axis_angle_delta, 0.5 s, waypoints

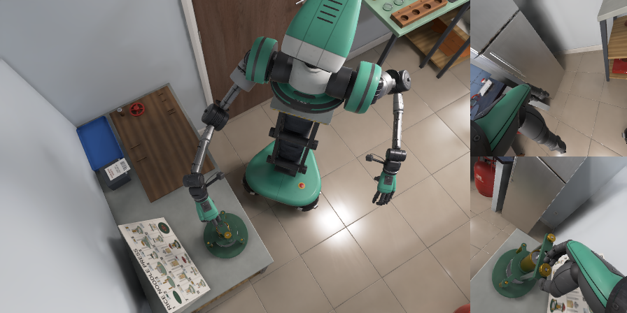R 616 -206 280, 0 -2 -100, 70 72 -1, 33, tips 15 23 124, 24 71 125, 7 71 125, -10 40 64, -22 39 57. L 226 441 121, -1 -1 -100, -98 -18 1, 96, tips 15 12 123, 21 -101 126, 4 -106 126, -13 -107 122, -28 -104 102. Base. Camera 837 48 1609, -35 -18 -92, -35 94 -5

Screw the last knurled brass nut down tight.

right position: 0.0 0.1 0.0; rotation: 0.03 0.02 1.00 29.4; gripper: 1.7; thumb: 0.0 0.8 0.0; index: 0.0 -0.6 0.0; middle: 0.0 -0.6 0.0; ring: 0.0 0.0 0.2; little: 0.0 0.0 0.2
left position: 0.0 0.0 0.0; rotation: -0.44 -0.90 0.02 0.2; thumb: 0.0 0.0 0.0; index: 0.0 -0.4 -0.1; middle: 0.0 0.0 0.0; little: 0.0 0.0 0.0
base: 0.0 0.0 0.0
